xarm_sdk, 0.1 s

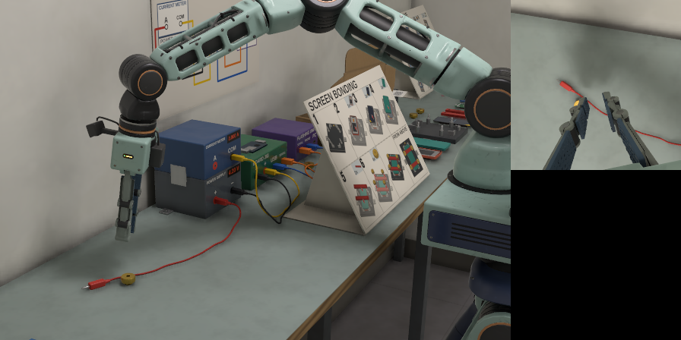R 589 352 93, 15 6 -99, 41 -91 0, 28. Base. Camera -245 1341 659, 47 -82 -34, -87 -50 0
arm.set_servo_cartesian([589.5, 352.3, 93.2, 179.7, -9.1, 24.4])
arm.set_gripper_position(172)
base.move(0.0, 0.0, 0.0)

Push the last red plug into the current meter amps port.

arm.set_servo_cartesian([592.9, 377.0, 93.1, 180.0, -10.4, 37.9])
base.move(0.2, 0.0, 0.0)
